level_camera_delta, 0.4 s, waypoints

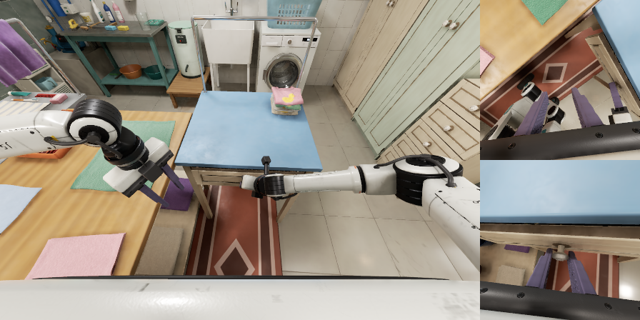R 28 630 349, -29 84 46, 94 34 -4, 33. L -198 426 207, 14 99 0, 54 -7 84, 50. Base. Head 0 52. Camera 1338, 0 79 62, 100 0 0

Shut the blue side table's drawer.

R503498531505503499467 L500500501 B501500500
